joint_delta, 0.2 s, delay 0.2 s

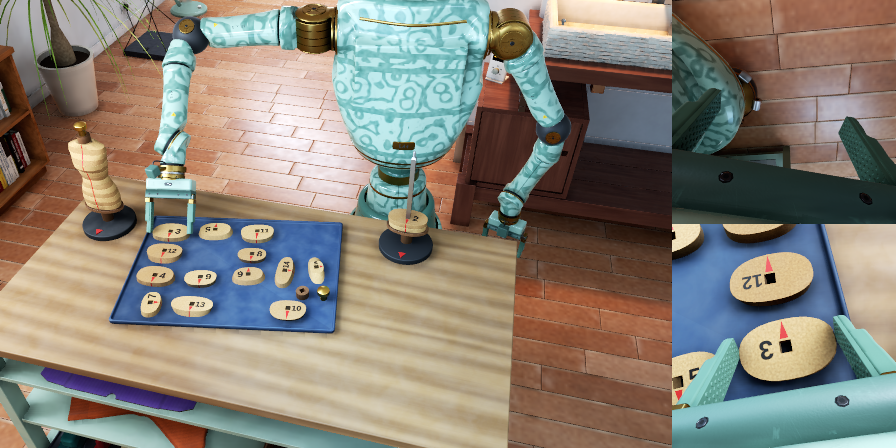R joints 93 90 -122 93 -104 16 6, 451 -567 867, 64 1 -76, 1 -100 -1, 88. L joints 7 38 -103 54 -18 -22 100, 12 358 462, 0 0 -100, 47 88 0, 110. Torso joints 337. Base. Camera 1570 -85 1862, -76 -5 -65, -7 100 0

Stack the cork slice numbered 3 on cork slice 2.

R528537557607301630647493 L500500500499500501500500 B500500500
